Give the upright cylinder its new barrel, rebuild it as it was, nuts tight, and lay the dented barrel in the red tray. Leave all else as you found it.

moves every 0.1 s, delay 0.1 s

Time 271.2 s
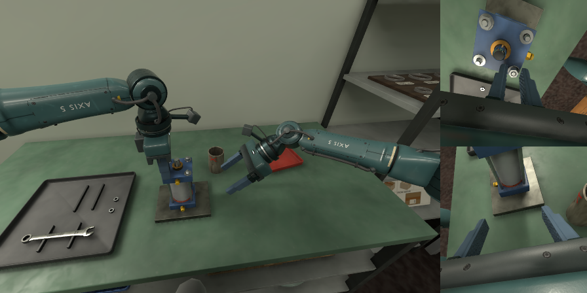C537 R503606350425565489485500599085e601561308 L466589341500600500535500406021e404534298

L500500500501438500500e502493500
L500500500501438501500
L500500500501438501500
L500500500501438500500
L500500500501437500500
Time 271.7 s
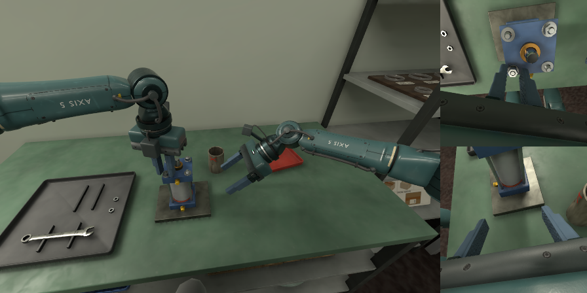C537 R503606350425565488485500599085e601561308 L466588341500600500600500490021e405531298

L500500500500438500500
L500500500500438500500e501493499
L500500500501438500500
L500500500501438501500
L500500500500442501500
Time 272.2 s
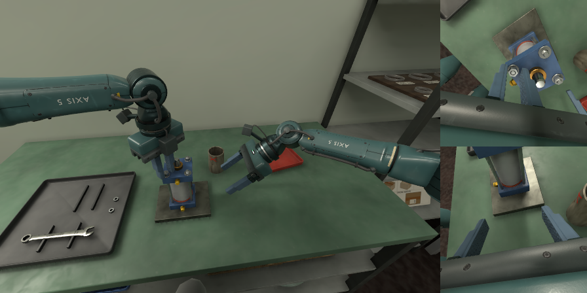C537 R503606350425565488485500599085e601561308 L466588341500600500552500585021e405528297

L500500500500462500500
hold
L500500500500498500500
L500500500
L500500500500503500489
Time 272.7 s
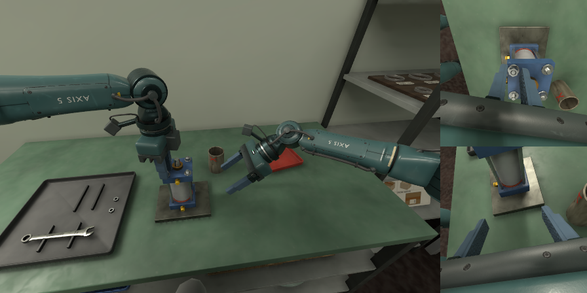C537 R503606350425565488485500599085e601561308 L466588341500600500510500600021e405527297

L500500500500517500500
L500500500500533500500
L500500501500548500500e499502500
L500500501499557500500
L500500501499561500500
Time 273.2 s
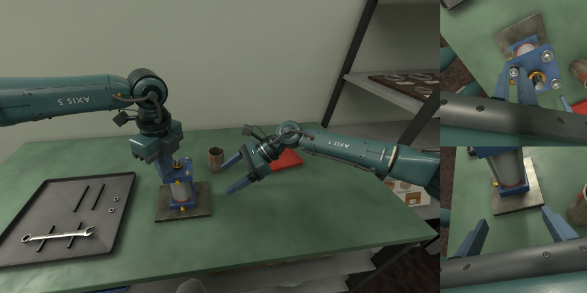C537 R503606350425565489485500599085e601561308 L466588341500600500559500581013e405528298

L500500501499562499500
L500500501500562499500
L501500501500562499500
L501500501500562499500
L501500501499562499500
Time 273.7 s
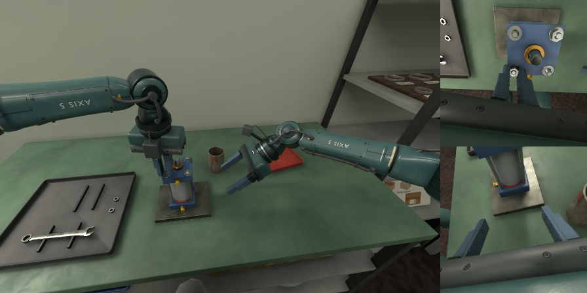C537 R503606350425565489485500599085e601561308 L465589340500600500598500482013e405531298

L501500501499562499500e501502501
L501500501500562499500
L502500501500563499500
L502500501499562499500
L502500501499563499500
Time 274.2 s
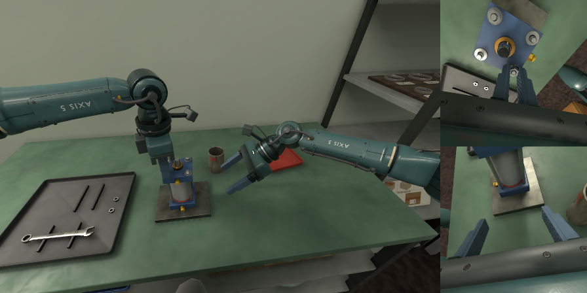C537 R503606350425565488485500599085e601561308 L465589341499600500527500404013e404533298

L502500501499563499500
L502500500500563499500
L502500500500562499500
L502500500499563499500e500501500
L502500500499563499500
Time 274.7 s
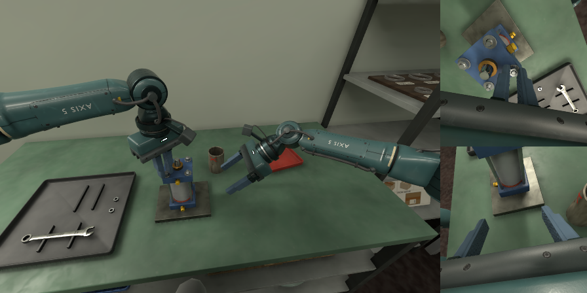C537 R503606350425565488485500599085e601561308 L465589341499600501425500434013e404536298

L502500500499562499500
L502500500499562499500
L502500500499561500500
L501500500499558500500
L501500500500538500500
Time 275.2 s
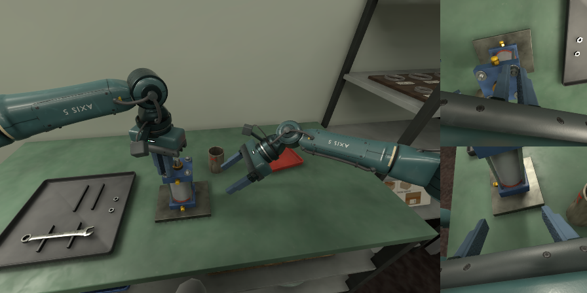C537 R503606350425565488485500599085e601561308 L465588341499600500408499538013e404537299

L501500500500515499500
hold
hold
L501500500500483500510
L501500500500465500508e501494500
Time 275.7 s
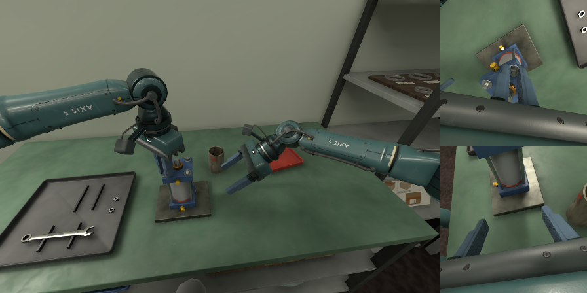C537 R503606350425565489485500599085e601561308 L466588341500600500418500557013e404538299

L501500500500451500500
L500500500501443500500
L499500500501439501500
L499500500501437501500
L500500500501438500500
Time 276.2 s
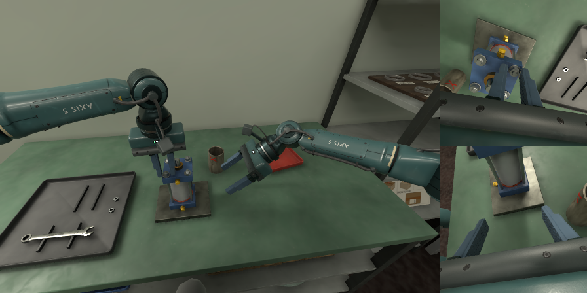C537 R503606350425565489485500599085e601561308 L466588341499600500406500466021e404536299

L500500500501438500500
L500500500500438500500
L500500500500437500500e500493499
L500500500501438500500
L500500500501438500500
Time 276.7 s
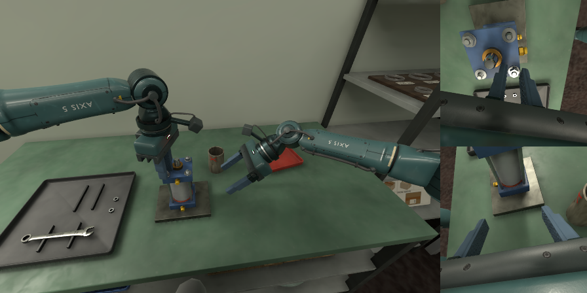C537 R503606350425565488485500599085e601561308 L466589341500600500479500402021e404534298

L500500500501438500500
L500500500501438501500
L500500500501438501500
L500500500501438500500
L500500500501438500500e499493498
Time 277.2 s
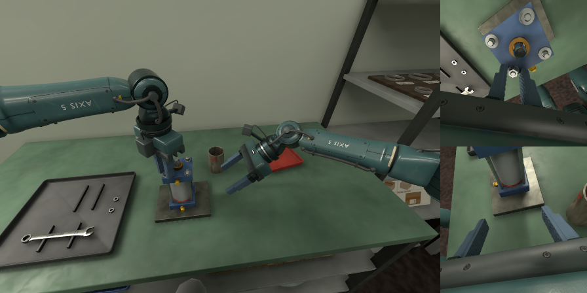C537 R503606350425565488485500599085e601561308 L466589341500600500585500448021e404533298

L500500500500438500500
L500500500500438500500
L500500500501437500500
L500500500501437501500
L500500500500438501500e502492499
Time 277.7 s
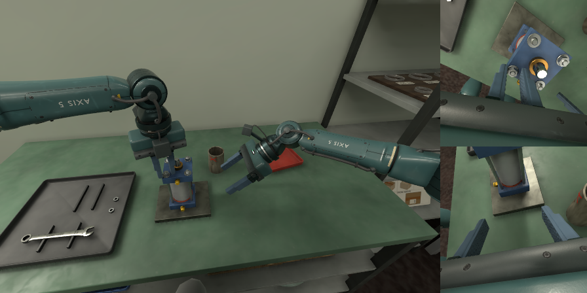C537 R503606350425565488485500599085e601561308 L466589341500600500584500555021e405530298

L500500500500438500500
L500500500501442500500
L500500500501463500500
L500500500500485500500
hold
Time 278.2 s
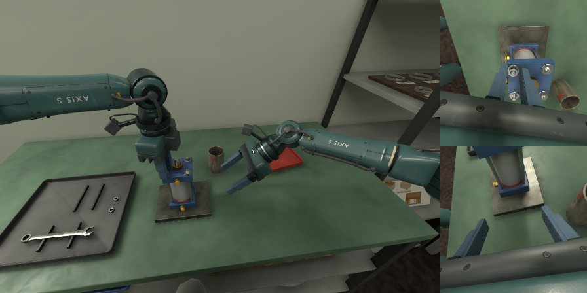C537 R503606350425565488485500599085e601561308 L466588341500600500512500599021e405527297

hold
L500500500500517500489
L500500500500535500500
L500500500499549500500
L500500501499558500500
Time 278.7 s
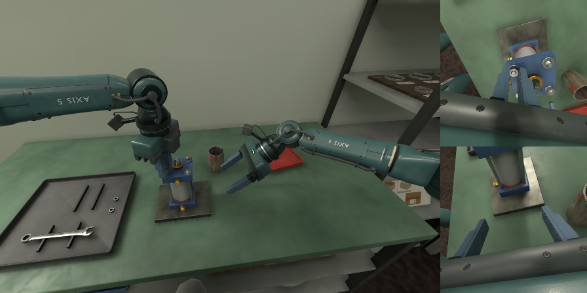C537 R503606350425565489485500599085e601561308 L466588341500600500541500591013e405527298

L501500501500562500500
L501500501500562499497e499502500
L501500501499562499497
L501500501499562499497
L501500501500562499500
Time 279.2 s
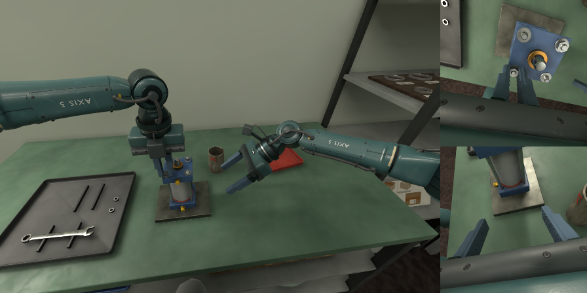C537 R503606350425565489485500599085e601561308 L466589341500600499599500515013e405530298

L501500501500563499497
L501500501500562499500
L501500501499562499497
L501500501499562499500
L501500501499562499500
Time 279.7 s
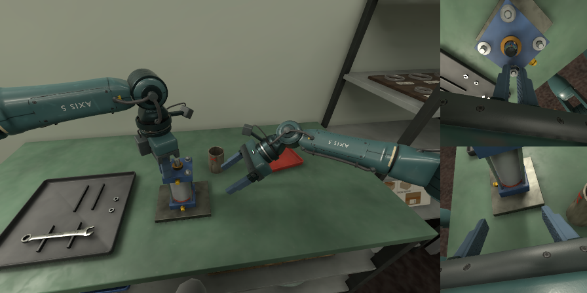C537 R503606350425565489485500599085e601561308 L465589341499600500547500412013e404533298

L502500501500562499500e500500500
L502500501500562499500
L502500501499562499500
L501500500499562499497
L501500500499562499500
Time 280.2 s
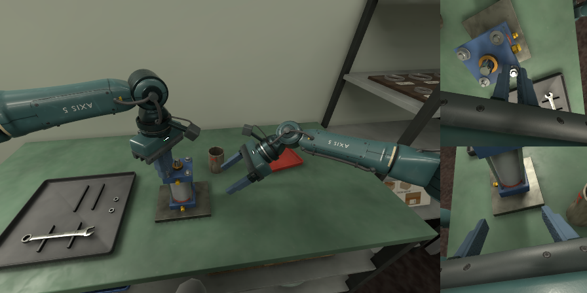C537 R503606350425565489485500599085e601561308 L465589341499600500442499419013e404535298

L501500500500563499500
L502500500499563499500
L501500500499563499500
L501500500499562500500
L501500500500558500500
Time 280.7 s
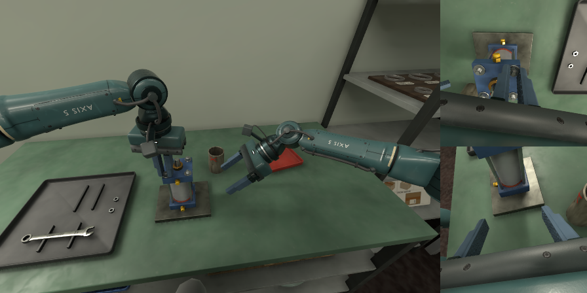C537 R503606350425565488485500599085e601561308 L465589341500600500402500518013e404537299

L501500500500538500500
L501500500500514499497
L501500500500502499497
hold
L501500500500500500500
L501500500500500500497
L501500500500500500497
L501500500500500500497
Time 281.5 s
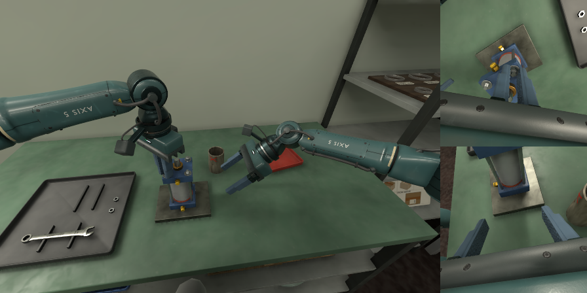C537 R503606350425565488485500599085e601561308 L465589341500600500419499559013e404538299

L501500500500499500497
hold
hold
L501500500500484500508e501495500
L501500500500466500500
L501500500500451500500
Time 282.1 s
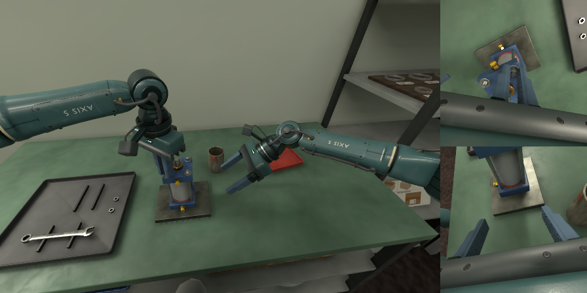C537 R503606350425565488485500599085e601561308 L466589341500600500411499546017e404537299

L500500500501443500500
L500500500501439500500
L500500500501437500500
L500500500501438500500
L499500500501438500500e499495499
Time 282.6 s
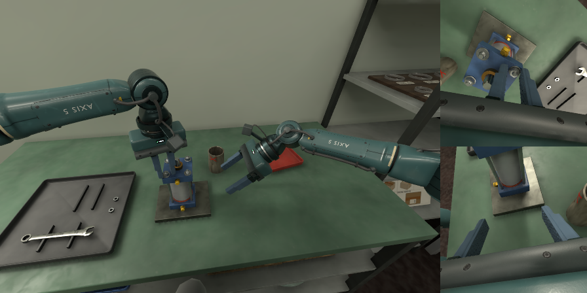C537 R503606350425565488485500599085e601561308 L466589341500600500416500446021e404536299

L499500500500438500500
L500500500500438500500
L500500500501438501500
L500500500501438501500e502492500
L500500500501437500500
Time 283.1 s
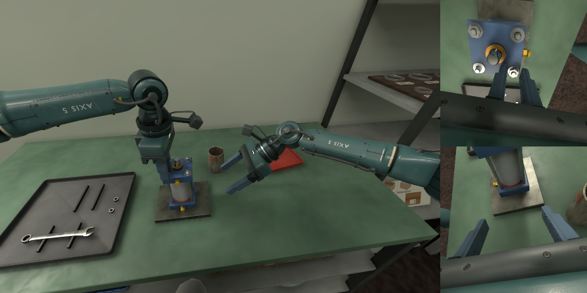C537 R503606350425565489485500599085e601561308 L466589341500600500513500401021e404535298

L500500500501438500500
L500500500501438500500
L500500500501438501500
L500500500500438501500
L500500500500438500500
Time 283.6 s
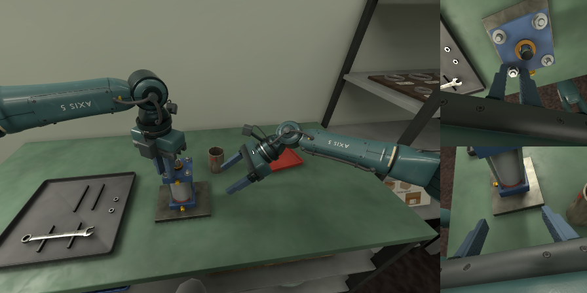C537 R503606350425565488485500599085e601561308 L466589341499600500595501468021e404532298

L500500500501437500500e501492499
L500500500501437500500
L500500500501438501500
L500500500501438501500
L500500500501438500500
